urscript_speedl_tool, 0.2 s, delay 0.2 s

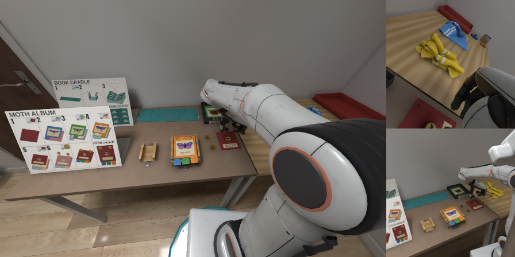R 213 507 494, 1 100 1, 100 -1 10, 21, tips 24 37 154, 24 96 156, 9 62 105, -14 57 94, -30 56 84. Base. Camera 594, 0 70 71, 100 0 0

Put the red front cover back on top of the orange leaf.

speedl(in_tool([0.008, -0.007, 0.112, 0.00, 0.00, -0.04]), a=5)
rq_move(216)
set_thumb([0.000, 0.000, 0.000])
set_index([0.000, 0.000, 0.000])
set_middle([0.000, 0.000, 0.000])
set_ring([0.000, 0.000, 0.000])
set_little([0.000, 0.000, 0.000])
set_base([0.000, 0.000, 0.00])
